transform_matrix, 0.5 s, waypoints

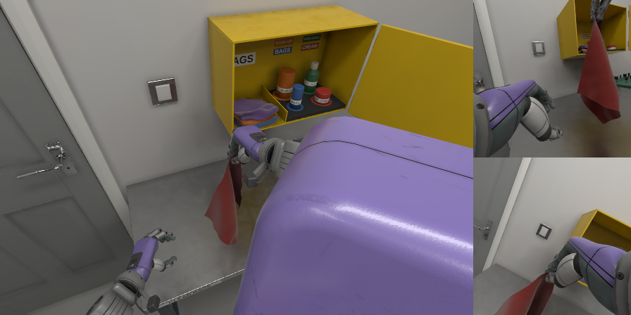R 523 -131 391, 41 17 -89, 91 1 42, 0, tips 15 39 125, 22 50 126, 6 49 126, -13 47 122. L 474 72 152, 29 -57 -77, -90 13 -43, 40, tips 15 -19 125, 21 -74 125, 4 -74 125, -13 -75 121. Base. Camera 118 38 824, 65 -28 -70, -38 -92 2
right matrix: -0.078 0.907 0.413 0.523 0.985 0.006 0.173 -0.131 0.154 0.421 -0.894 0.391; gripper: 0.000; thumb: 0.015 0.039 0.125; index: 0.022 0.050 0.126; middle: 0.006 0.049 0.126; ring: -0.013 0.047 0.122
left matrix: -0.341 -0.896 0.285 0.474 -0.810 0.126 -0.573 0.072 0.477 -0.426 -0.768 0.152; gripper: 0.040; thumb: 0.015 -0.019 0.125; index: 0.021 -0.074 0.125; middle: 0.004 -0.074 0.125; ring: -0.013 -0.075 0.121
base: 0.000 0.000 0.000

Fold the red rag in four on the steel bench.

right matrix: -0.078 0.907 0.413 0.523 0.985 0.006 0.173 -0.131 0.154 0.420 -0.894 0.391; thumb: 0.021 0.079 0.101; index: 0.018 0.024 0.111; middle: 0.005 0.037 0.118; ring: -0.013 0.048 0.122
